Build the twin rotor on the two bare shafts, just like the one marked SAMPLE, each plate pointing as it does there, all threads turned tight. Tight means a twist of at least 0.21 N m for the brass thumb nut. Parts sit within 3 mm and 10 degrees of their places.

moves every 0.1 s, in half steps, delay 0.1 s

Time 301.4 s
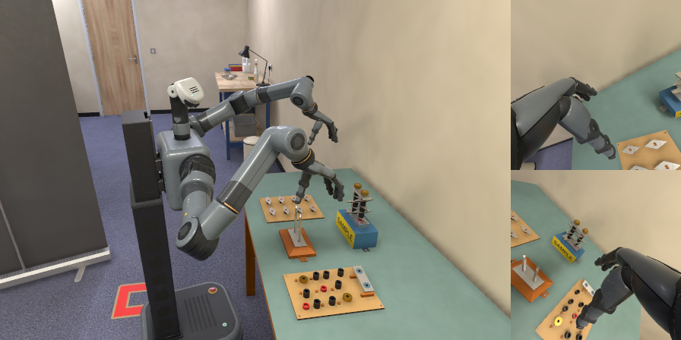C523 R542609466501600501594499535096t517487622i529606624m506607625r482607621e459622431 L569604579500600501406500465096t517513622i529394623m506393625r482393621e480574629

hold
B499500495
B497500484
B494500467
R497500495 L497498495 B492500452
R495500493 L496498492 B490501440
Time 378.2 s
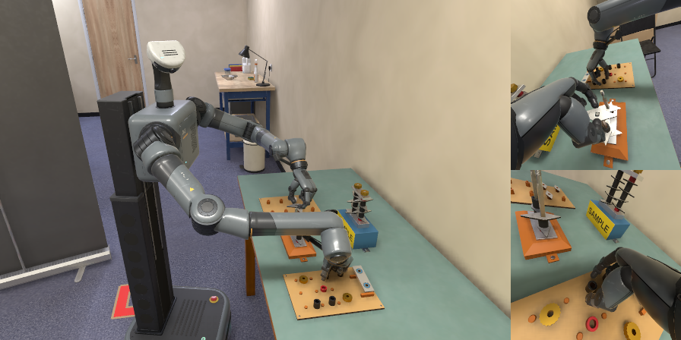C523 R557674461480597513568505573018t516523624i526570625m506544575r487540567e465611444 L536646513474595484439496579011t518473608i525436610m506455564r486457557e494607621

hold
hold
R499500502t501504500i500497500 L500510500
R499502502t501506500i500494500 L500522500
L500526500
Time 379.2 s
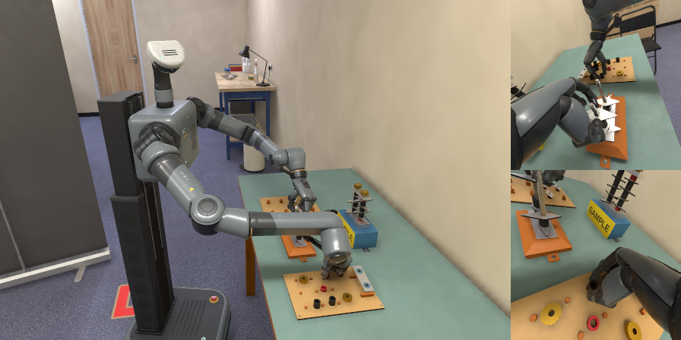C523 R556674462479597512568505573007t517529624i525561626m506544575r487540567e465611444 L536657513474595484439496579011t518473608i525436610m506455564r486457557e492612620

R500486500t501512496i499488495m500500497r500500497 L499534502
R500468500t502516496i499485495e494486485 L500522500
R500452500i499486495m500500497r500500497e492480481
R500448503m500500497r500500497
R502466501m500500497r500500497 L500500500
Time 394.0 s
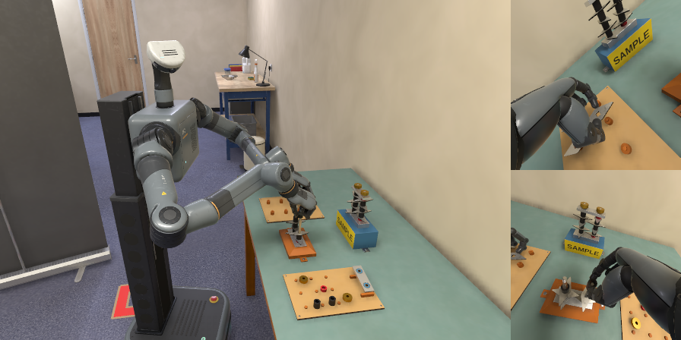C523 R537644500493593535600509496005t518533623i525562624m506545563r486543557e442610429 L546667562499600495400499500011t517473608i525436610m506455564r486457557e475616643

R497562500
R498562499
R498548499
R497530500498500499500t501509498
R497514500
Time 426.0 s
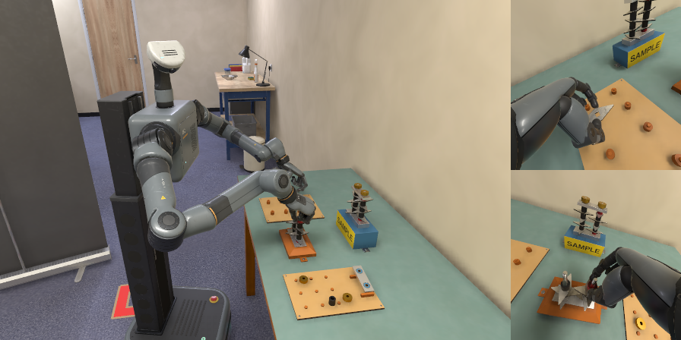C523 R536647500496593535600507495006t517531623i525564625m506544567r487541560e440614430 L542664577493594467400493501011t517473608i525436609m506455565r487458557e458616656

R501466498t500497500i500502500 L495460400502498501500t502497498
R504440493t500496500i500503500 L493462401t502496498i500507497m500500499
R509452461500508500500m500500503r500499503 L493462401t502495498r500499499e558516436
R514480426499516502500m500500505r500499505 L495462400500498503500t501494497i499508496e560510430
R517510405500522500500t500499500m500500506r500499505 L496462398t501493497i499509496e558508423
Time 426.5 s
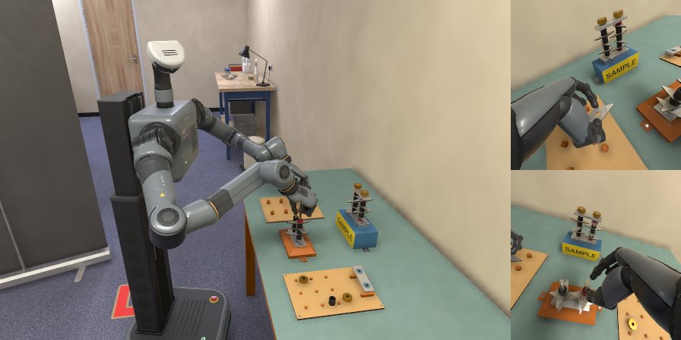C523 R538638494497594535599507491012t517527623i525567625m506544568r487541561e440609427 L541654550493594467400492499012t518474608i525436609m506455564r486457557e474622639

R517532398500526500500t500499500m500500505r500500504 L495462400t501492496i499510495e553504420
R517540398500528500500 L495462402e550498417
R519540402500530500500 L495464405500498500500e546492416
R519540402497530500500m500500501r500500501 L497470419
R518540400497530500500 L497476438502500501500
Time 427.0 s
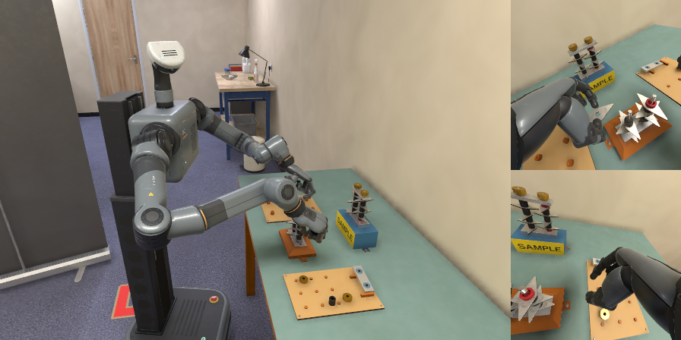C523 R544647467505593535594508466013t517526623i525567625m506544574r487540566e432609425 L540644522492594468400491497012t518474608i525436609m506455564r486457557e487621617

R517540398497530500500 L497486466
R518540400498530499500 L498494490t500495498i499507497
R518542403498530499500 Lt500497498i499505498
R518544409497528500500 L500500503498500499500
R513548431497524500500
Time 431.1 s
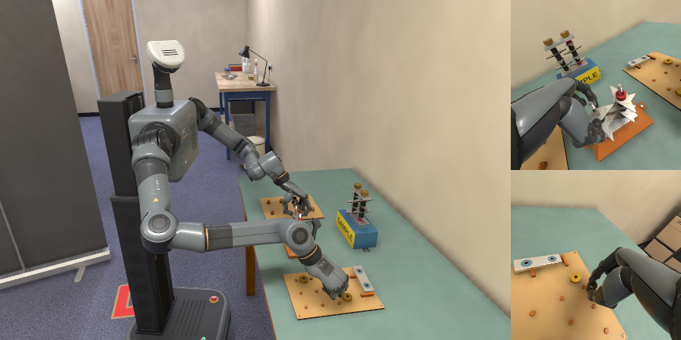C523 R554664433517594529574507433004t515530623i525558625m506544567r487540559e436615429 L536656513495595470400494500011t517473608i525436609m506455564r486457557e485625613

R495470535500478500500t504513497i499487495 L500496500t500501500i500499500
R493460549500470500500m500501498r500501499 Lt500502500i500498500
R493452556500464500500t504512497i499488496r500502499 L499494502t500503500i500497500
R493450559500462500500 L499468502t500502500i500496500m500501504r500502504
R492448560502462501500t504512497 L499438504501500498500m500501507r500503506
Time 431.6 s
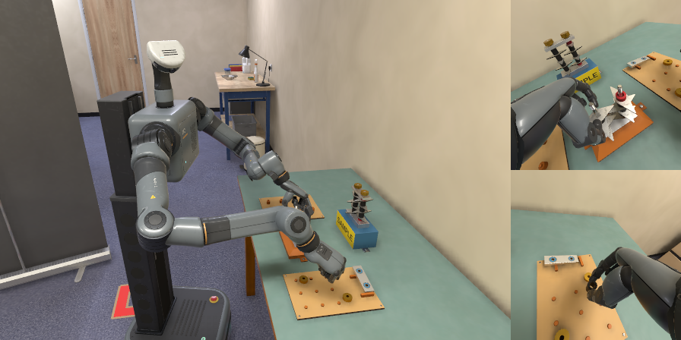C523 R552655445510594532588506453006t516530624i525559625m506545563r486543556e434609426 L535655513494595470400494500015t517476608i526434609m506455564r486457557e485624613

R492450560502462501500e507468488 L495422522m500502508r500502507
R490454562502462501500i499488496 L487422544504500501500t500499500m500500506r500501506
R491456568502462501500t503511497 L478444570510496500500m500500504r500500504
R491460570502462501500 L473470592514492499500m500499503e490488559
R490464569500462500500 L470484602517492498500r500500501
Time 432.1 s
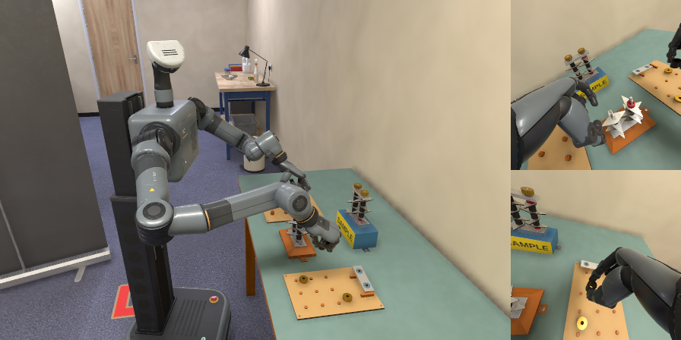C523 R548642462498594533599507487006t517530624i525559626m506545563r486543556e438603424 L532637525496597474400495497015t517475608i526431609m506457573r487460566e486620622

R490470572500462500500 L470488602518492500500r500500501
R489476574502462501500 L470488602518492500500
R489478574502462501500 L470488602518492500500
R489484576502462501500 L469488604518492500500e465478570
R489488579500462500500 L471488601518492500500e464472569
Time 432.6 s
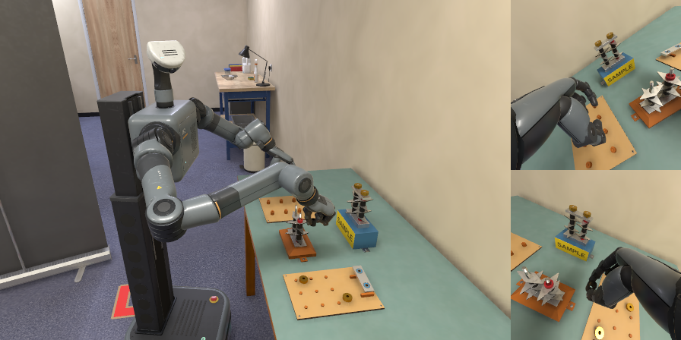C523 R544635482486594530597507523006t517530624i525559626m506545563r486543556e445603427 L524633553499599489401498489015t517475608i526431609m506456575r487460567e477617641

R488494581500464500500 L477490585517494498500e454512537
R487498578502464501500 L482492566513496500500e437578485
R489502576502462501500 L489498538e451576468
R489506574500464500500 L496502515504498501500e481532482
R491506565500470500500
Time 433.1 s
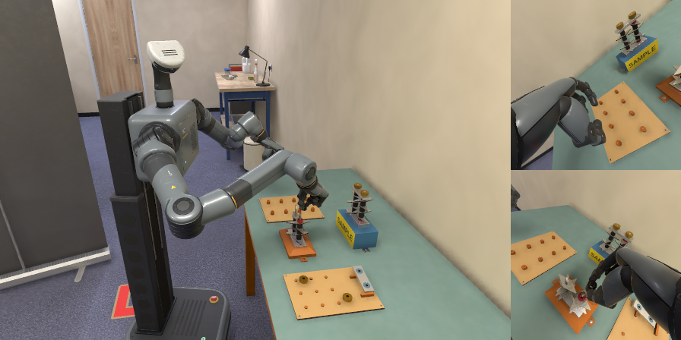C523 R540634503477595523583507556006t517530624i525559626m506545563r486543556e456606434 L518631571500600499401500485015t517475608i526431609m506456575r487460567e465627642

R492504550503476500500
R495502527500486500500
R496500507500496500500
R498500499
hold
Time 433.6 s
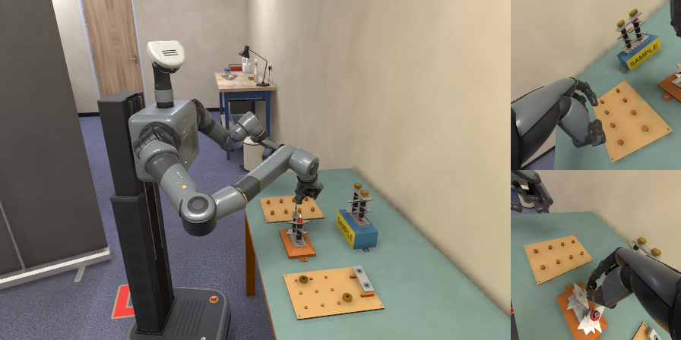C523 R538635512474595519573507568006t517530624i525559626m506545563r486543556e460607437 L518631571500600500401500485015t517475608i526431609m506456575r487460567e466627642

R500502500
R492508506503500497500 L500500500
R484514513505500497500
R487518510
R495518503501502498500
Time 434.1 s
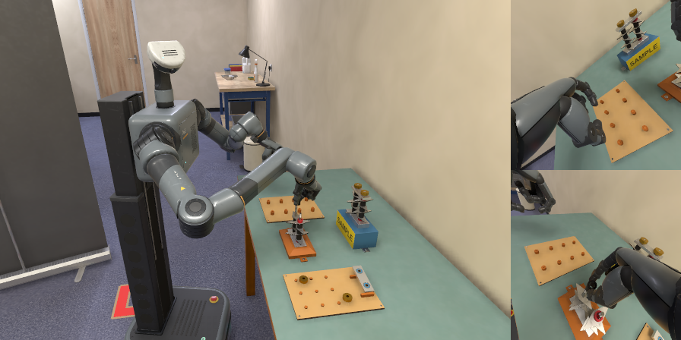C523 R536637514475594522574504568006t517530624i525559626m506545563r486543556e458609436 L518631571500600500401500485015t517475608i526431609m506456575r487460567e466627642

R500512500
hold
hold
hold
R500512500
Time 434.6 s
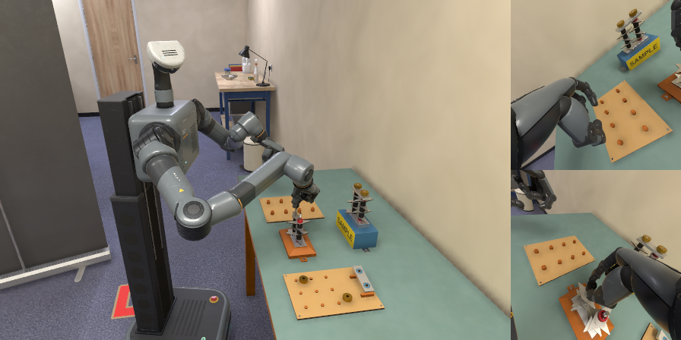C523 R536639514476594522574504567006t517530624i525559626m506545563r486543556e457610436 L518631571500600500401500485015t517475608i526431609m506456575r487460567e466627642

R500526500
R500536500
R500538500
R499532502
R497522500
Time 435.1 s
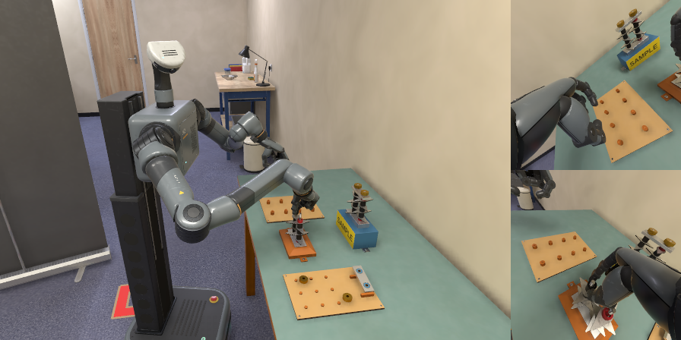C523 R536648514475594522574504567006t517530624i525559626m506545563r486543556e456613437 L518631571500600500401500485015t517475608i526431609m506456575r487460567e466627642

R498512499
hold
hold
R501498498t502508498i499491497
Rt501503499i500497499
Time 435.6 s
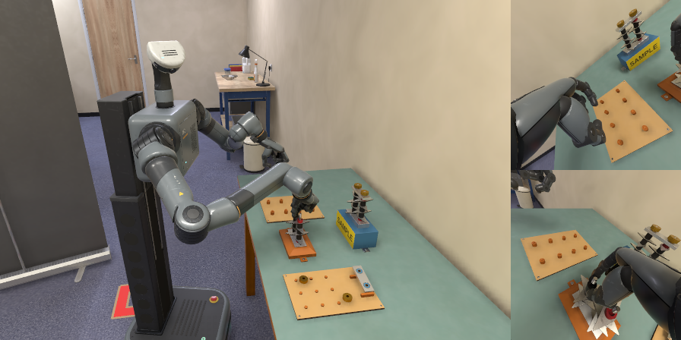C523 R536649514476594522574503567006t517530624i525559626m506545563r486543556e455613437 L518631571500600500401500485015t517475608i526431609m506456575r487460567e466627642

R500498500t500499500i500501500
R500492500t500499500i500501500
R500466500t500498500i500502500
R503438497t500498500i500502500
R519434474498504499500t500494500i500507499m500500502r500499502
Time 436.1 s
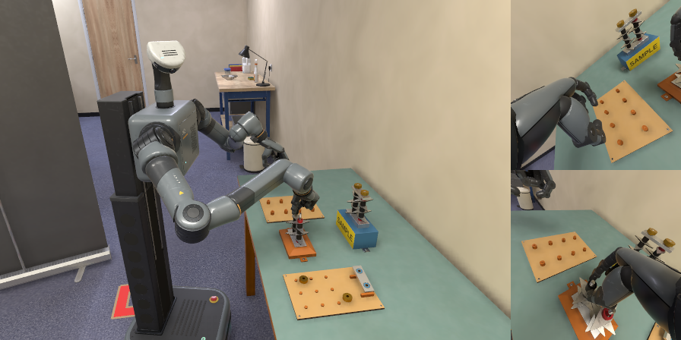C523 R536642514476595522574503567010t517527624i525562626m506545563r486543556e456611436 L518631571500600500401500485015t517475608i526431609m506456575r487460567e466627642

R541448448497510497500t500496500m500499506r500498505
R554476428497518497500t500498500i500504499m500498507r500497506
R562500416494522498500t500501500i500501500m500499507r500498507e505480494
R564512413493524496500t500502500m500500506r500499505e505484497
R562512416494524495500r500500504e507490501
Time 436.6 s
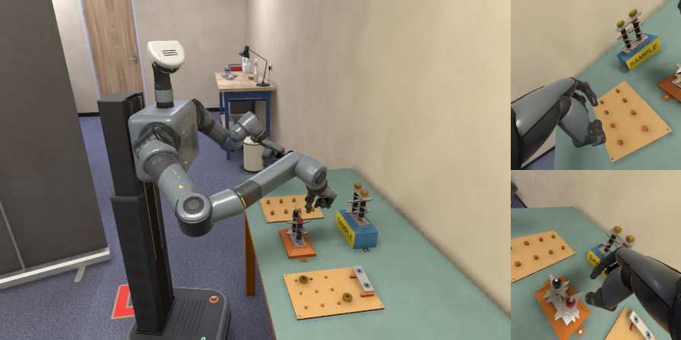C523 R552637494482596521584504554014t517525624i525568625m506543572r487540564e459605435 L519631571500600500401500485015t517475608i526431609m506456575r487460567e466627642

R553510430494522495500e509494502
R540508445494516495500
R523506469497508497500
R508502491498504499500
hold
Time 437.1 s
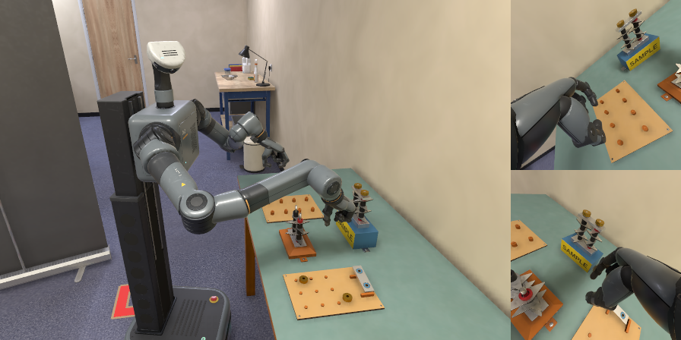C523 R561639483487597520590503543014t517526624i525567625m506543574r487540566e461604435 L519631571500600500401500485015t517475608i526431609m506456575r487460567e466627641

Rm500500501
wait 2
Rt500499500i500502500
Rt500491501i501511502m500501511
Rt500477502i502522502m500515534
Rt500470500i503532499m500537546
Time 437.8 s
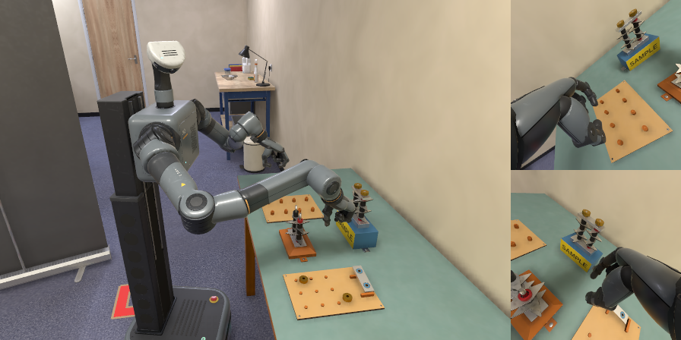C523 R561639483487597520591503542021t517521624i526574626m506543582r487540566e460604435 L518631571500600500401500485015t517475608i526431609m506456575r487460567e466627641

Rt500471497i503528497m500558537
Rt500481496m500545516
Rm500528501
Rm500512499
Rm500507500
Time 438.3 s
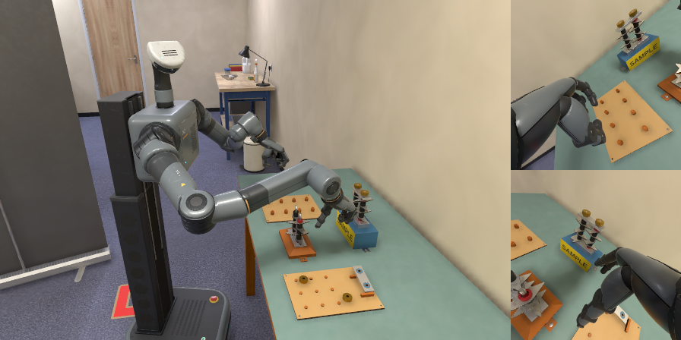C523 R561639483487597520591503542096t516488622i529605624m506602624r487540566e460604435 L518631571500600500401500485015t517475608i526431609m506456575r487460567e466627641

R508506491500502500500t500505502i499495501m500491501
R520522473498508499500t500511502i499489501m500488500
R533538454497514497500i499490501m500489500
R544548440495516496500t500511501i499492499m500490500
R549552434495518496500t500511500i499493499m500488500
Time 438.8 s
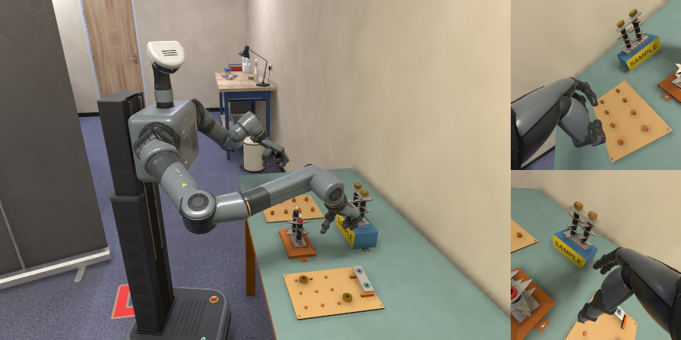C523 R567644476489597520593503536080t517497624i528593626m506594625r487540566e463605438 L518631571500600500401500485015t517475608i526431609m506456575r487460567e466627641

R549554434494520495500t500510499i499492499m500488499
R548556436494520495500t500510500i499490500m500489500
R546558435494520495500t500510500i499490500m500495500
R539558447494518495500t500504500i500495500m500496500
R525556466494516495500t500503500i500496500
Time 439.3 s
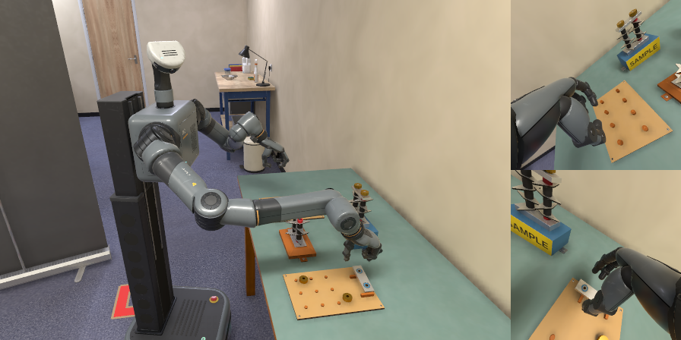C523 R581660458496598517598501518050t517513624i527580625m506579625r487540566e470607446 L518631571500600500401500485015t517475608i526431609m506456575r487460567e466627641

R512540482495510496500t500503500
R504518493t500501500m500499500
Rt500506499i500496499m500496499r500500498
Rt500501500i500499500m500499500r500500501
Rt500501500m500501500r500500501
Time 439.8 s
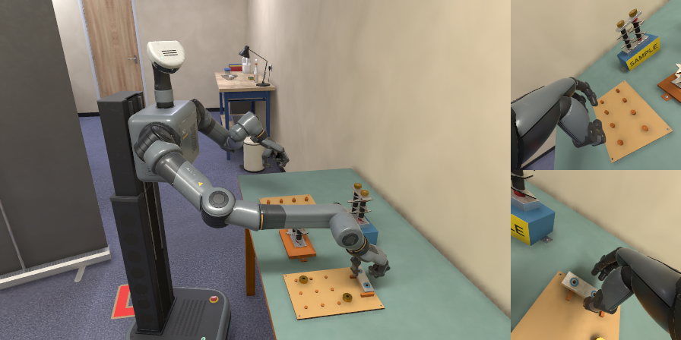C523 R584667455499599515599500513042t517517623i526576624m506575624r487540565e472609449 L518631571500600500401500485015t517475608i526431609m506456575r487460567e466627641

R501508506i500502500
R499522514498498499500
R499532517500496497500
R500534510
R502524501
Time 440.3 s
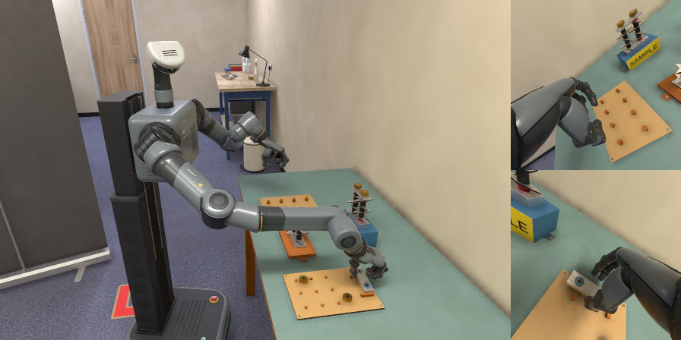C523 R584672457499599515599498514044t517516624i526577624m506577624r487540567e472611451 L518631571500600500401500485015t517475608i526431609m506456575r487460567e466627641

R500512500
hold
hold
hold
Rt500505500i500495500m500495500
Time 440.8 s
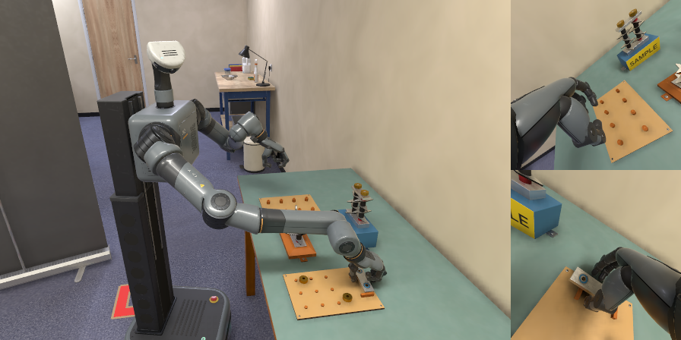C523 R584674457500599515599498514044t517516624i526577624m506577624r487540567e472611451 L518631571500600500401500485015t517475608i526431609m506456575r487460567e466627641

R498502499
Rt500505500
R500500500t500505500i500496500m500496500
Rt500504500i500496500m500496500
Rt500504500i500496500m500496500
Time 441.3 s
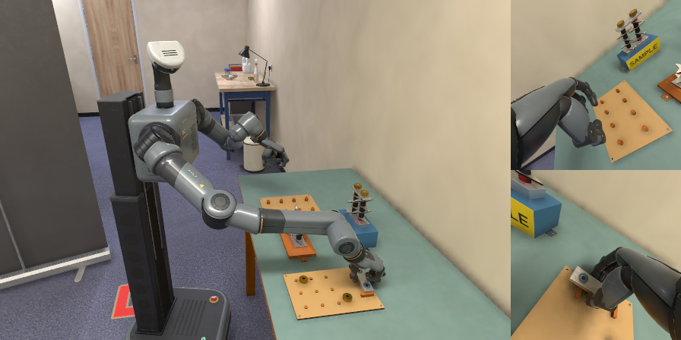C523 R584675457500599515599498514031t517523624i526570624m506570624r487540567e472611451 L518631571500600500401500485015t517475608i526431609m506456575r487460567e466627641

R500500500t500505500i500496500m500496500
Rt501500500i500496500m500496500
Rt500502499i500499500m500499500
R500498500499500502500t501508498i500498499m500498499r500500498
R500484500t501514497i500496499m500497498r500500497
R500468500t501514497i500495499m500495498
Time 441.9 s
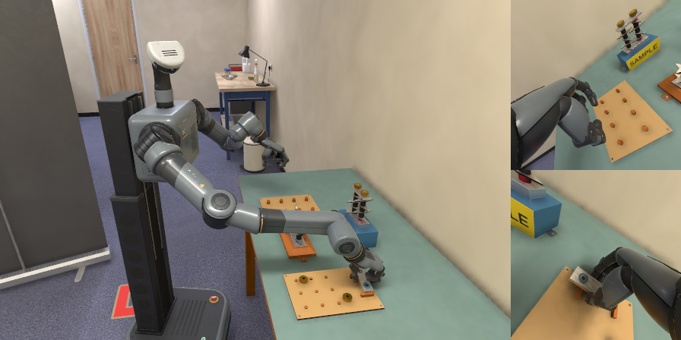C523 R584674457499599514599499514027t517525623i525568624m506568625r487540566e472611451 L518631571500600500401500485015t517475608i526431609m506456575r487460567e466627641

R500452500i500494499m500494498r500500497
R500448500i499493498m500493498r500500497
R500464500
Rr500500497
hold
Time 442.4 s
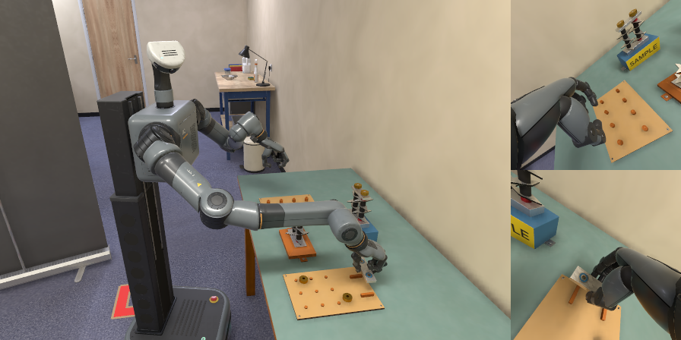C523 R584664457499599514599499514025t517526623i525568624m506568624r487540562e471609448 L518631571500600500401500485015t517475608i526431609m506456575r487460567e466627641

hold
R486476520498500499500r500501497e481496476
R470454540496500499500
R455440554494500501500
R451432563494498501500
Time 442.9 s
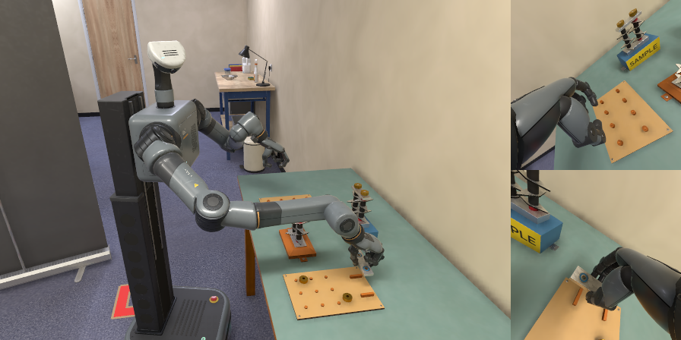C523 R579658463499599512599499514025t517526623i525568624m506568624r487541558e464608441 L519631571500600500401500485015t517475608i526431609m506456575r487460567e466627641

R448432569494498501500r500501499
R446438572494500501500
R442444577494500501500
R438450578494500501500
R435460581494498501500
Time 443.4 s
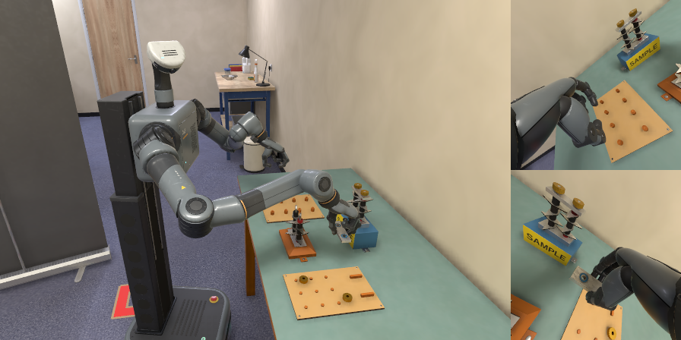C523 R563641482501600506599498515025t517526623i525568624m506568624r486542556e457607435 L519631571500600500401500485015t517475608i526431609m506456575r487460567e466627642

R436470584494498501500
R434480586493500502500
R434486586493500502500
R444492573494498501500
R458496556
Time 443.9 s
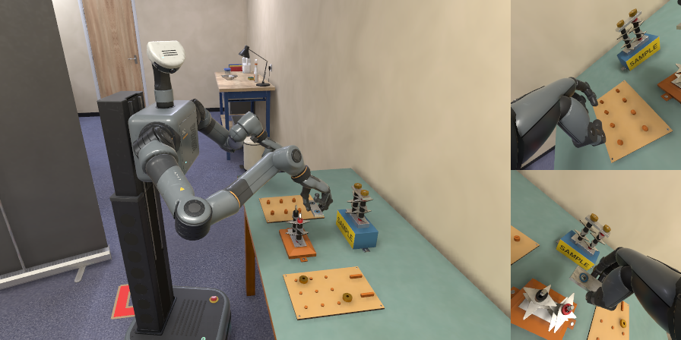C523 R545634503501600500599499515025t517526623i525568624m506568624r486542556e457610436 L518631571500600500401500485015t517475608i526431609m506456575r487460567e466627641

R476500532499500502500
R492500509
hold
hold
R488508498501498498500
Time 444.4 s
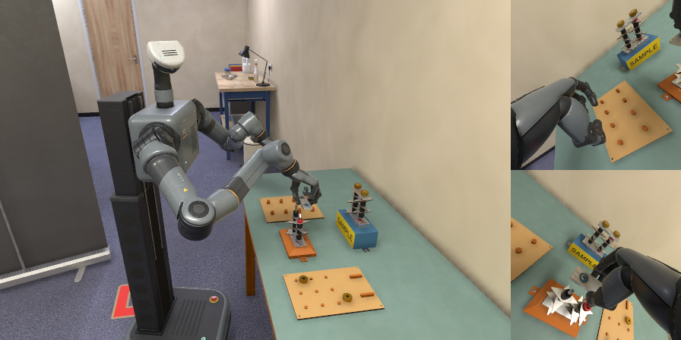C523 R540634509501600499599499515025t517526623i525568624m506568624r486542556e458610437 L519631571500600500401500485015t517475608i526431609m506456575r487460567e466627641

R476518498503496497500e474502484
R474520497
R481518495501498498500
R490518497
R497516500
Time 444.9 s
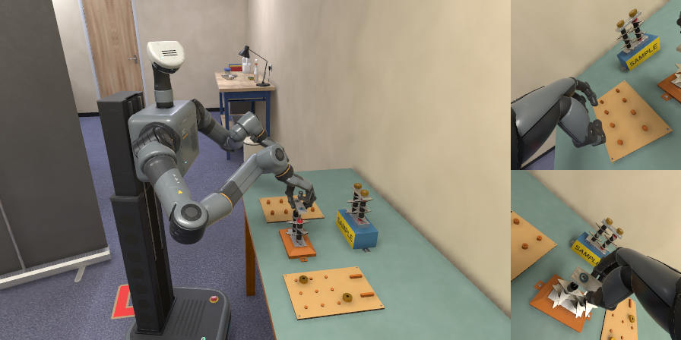C523 R535639508503600501598497517025t517526623i525568624m506568624r486542556e452612434 L518631571500600500401500485015t517475608i526431609m506456575r487460567e466627641

hold
R500502500
hold
hold
R500510500
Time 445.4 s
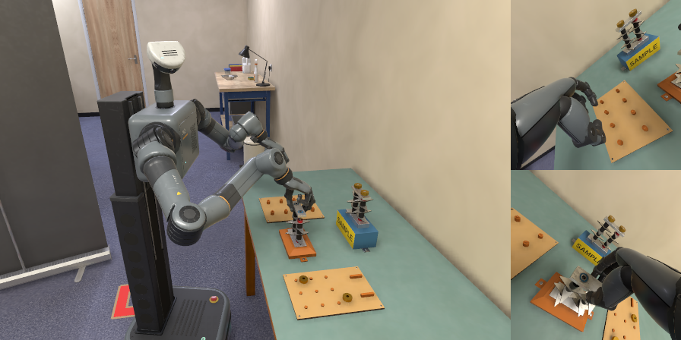C523 R535640508503600501598497518025t517526623i525568624m506568624r486542556e452612434 L518631571500600500401500485015t517475608i526431609m506456575r487460567e466627641

R500522500
R498526499
R498522499
R500512500
hold
